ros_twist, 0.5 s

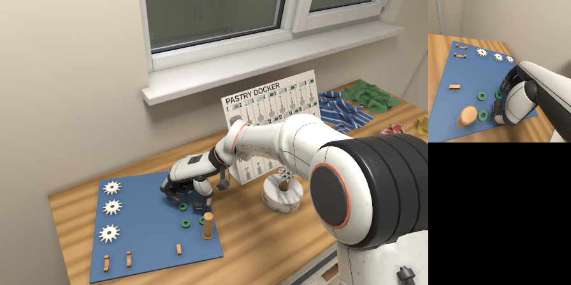R 666 72 38, -9 6 -99, 60 80 0, 18, tips 24 39 154, 24 94 156, 9 62 105, -14 57 94, -30 55 85. Base. Camera 165 193 725, 71 -28 -65, -33 -94 4

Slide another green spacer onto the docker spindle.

twist: {linear: {x: 0.036, y: 0.016, z: -0.058}, angular: {x: 0.01, y: -0.03, z: 0.00}}
gripper: {position: 0.018}
thumb: {thumb_x: 0.000, thumb_y: 0.000, thumb_z: 0.000}
index: {index_x: 0.000, index_y: 0.000, index_z: 0.000}
middle: {middle_x: 0.000, middle_y: 0.000, middle_z: 0.000}
ring: {ring_x: 0.000, ring_y: 0.000, ring_z: 0.000}
little: {little_x: 0.000, little_y: 0.000, little_z: 0.000}
cmd_vel: {linear: {x: 0.000, y: 0.000}, angular: {z: 0.000}}
